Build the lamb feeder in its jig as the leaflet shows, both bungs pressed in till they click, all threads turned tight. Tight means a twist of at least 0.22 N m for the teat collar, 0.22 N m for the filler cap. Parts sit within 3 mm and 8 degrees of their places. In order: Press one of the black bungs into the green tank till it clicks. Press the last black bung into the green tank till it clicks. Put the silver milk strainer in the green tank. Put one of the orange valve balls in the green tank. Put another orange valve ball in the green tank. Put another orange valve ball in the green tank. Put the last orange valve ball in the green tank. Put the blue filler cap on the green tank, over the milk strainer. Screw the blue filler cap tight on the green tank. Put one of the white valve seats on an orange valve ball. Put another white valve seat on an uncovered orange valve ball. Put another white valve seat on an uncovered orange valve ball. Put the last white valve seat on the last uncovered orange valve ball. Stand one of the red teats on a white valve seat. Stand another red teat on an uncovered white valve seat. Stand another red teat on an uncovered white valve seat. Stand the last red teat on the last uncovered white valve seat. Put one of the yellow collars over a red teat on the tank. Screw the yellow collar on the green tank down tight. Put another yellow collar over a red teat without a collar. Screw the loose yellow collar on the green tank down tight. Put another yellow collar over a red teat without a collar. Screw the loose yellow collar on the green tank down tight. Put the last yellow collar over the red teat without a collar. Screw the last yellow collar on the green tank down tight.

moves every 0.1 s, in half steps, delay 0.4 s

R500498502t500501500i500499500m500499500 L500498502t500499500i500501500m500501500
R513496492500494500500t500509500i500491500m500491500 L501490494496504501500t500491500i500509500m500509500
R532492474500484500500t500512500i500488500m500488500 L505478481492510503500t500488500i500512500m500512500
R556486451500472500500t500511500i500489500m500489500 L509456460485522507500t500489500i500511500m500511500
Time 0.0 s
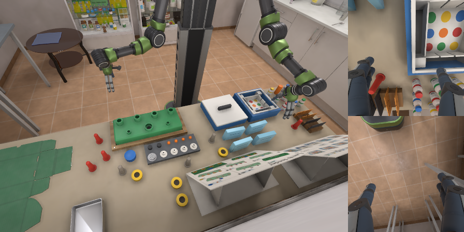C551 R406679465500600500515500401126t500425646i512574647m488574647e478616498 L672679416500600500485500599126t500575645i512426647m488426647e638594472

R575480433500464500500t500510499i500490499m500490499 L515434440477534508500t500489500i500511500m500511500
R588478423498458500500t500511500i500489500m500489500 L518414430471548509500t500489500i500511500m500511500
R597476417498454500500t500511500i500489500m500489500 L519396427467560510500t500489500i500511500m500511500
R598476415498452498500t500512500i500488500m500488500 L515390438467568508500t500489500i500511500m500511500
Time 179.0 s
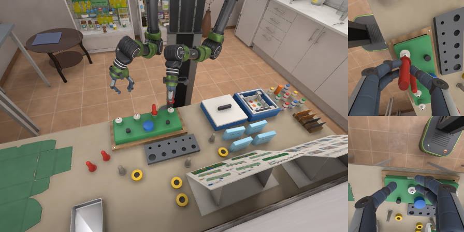C551 R441650415500600500589500545037t500472646i512527647m488526647e476631499 L504656408500600500489500401013t500514645i512483646m488485645e564625485

L500522502
L498544502
L498560502
L500560502500500500500
L502552502
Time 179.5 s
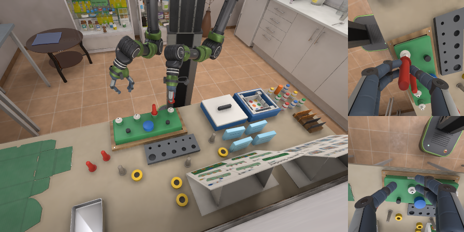C551 R441650415500600500589500545037t500472646i512527647m488526647e476631499 L505656408500600500489500401013t500514645i512483646m488485645e564625485

L503544504
L503534504
L502526502
hold
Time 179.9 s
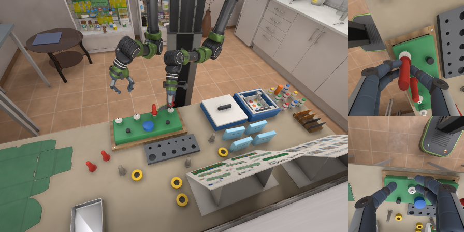C551 R441650415500600500589500545037t500472646i512527647m488526647e476631499 L504665408500600500489500401013t500514645i512483646m488485645e565626487

L500506502
hold
hold
hold
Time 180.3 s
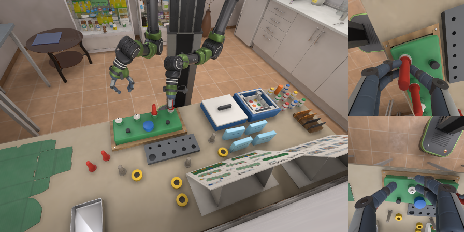C551 R441650415500600500589500545037t500472646i512527647m488526647e476631499 L504671408500600500489500401012t500514645i512483646m488485645e566626487

hold
hold
L503502504
L503506504
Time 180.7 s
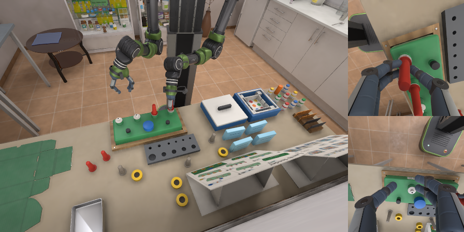C551 R441650415500600500589500545037t500472646i512527647m488526647e476631499 L504671408500600500489500401014t500514646i512483646m488485645e566626487

L502510502t500492497i500507498m500505499
L502510502t500495498i500505498m500503499
Lt500498499i500502499m500501499
Lt500501500i500499500m500500499
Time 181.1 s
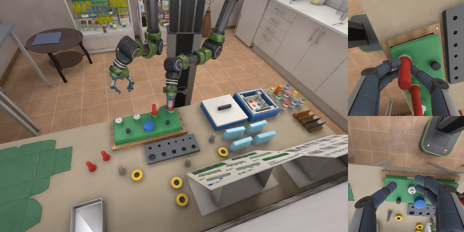C551 R441650415500600500589500545037t500472646i512527647m488526647e476631499 L504672408500600500489500401015t500515646i512482646m488484645e566626487

Lt500502500i500498500m500498500
Lt500503500i500497500m500497500
Lt500504500i500496500m500496500
Lt500511499i500491500m500490500
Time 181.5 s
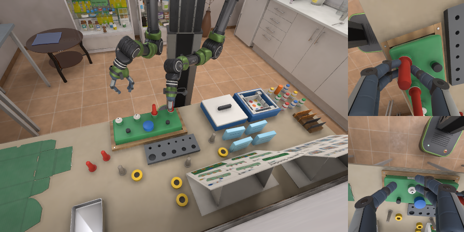C551 R441650415500600500589500545037t500472646i512527647m488526647e476631499 L504674408500600500489500401017t500516646i512481646m488483646e566626487

Lt500509500i500494501m500493501
Li500497501
Lt500502500
Li500501500
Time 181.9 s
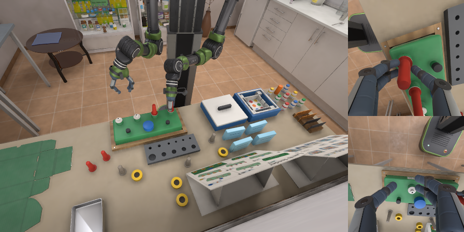C551 R441650415500600500589500545037t500472646i512527647m488526647e476631499 L504674408500600500489500401027t500522646i512476646m488478646e566626488

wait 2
L500476502500498500500
L500450502500496500500
L500420502500492500500
L506406501500490500500
L529410491500484500500
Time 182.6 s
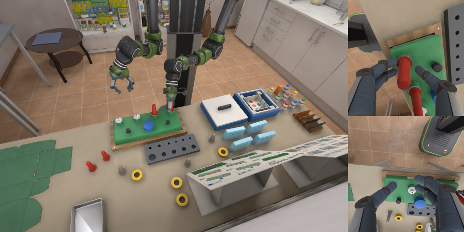C551 R441650415500600500589500545037t500472646i512527647m488526647e476631499 L504673408500600500489500401037t500528646i512473647m488474647e566626487

L557426479500476500500
L586460468502468500500
L605492461502462500500
L614518457500460500500
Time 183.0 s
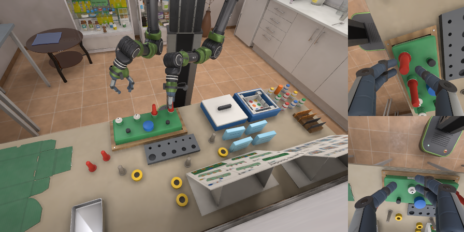C551 R441650415500600500589500545037t500472646i512527647m488526647e476631499 L504661408500600500493500400037t500528646i512473647m488474647e564625486

L618528456500460498500
L614532457500460498500
L609532460500462498500
L597530464500466500500
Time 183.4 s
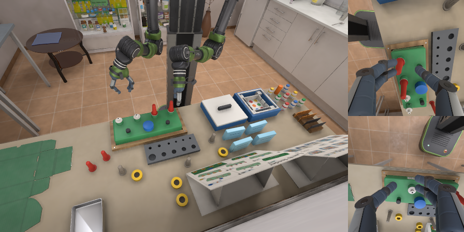C551 R441650415500600500589500545037t500472646i512527647m488526647e476631499 L518655402499600500511500401037t500528646i512473647m488474647e568626484

L586528470500470500500
L571522475498476498500
L554516482498480498500
L533508490
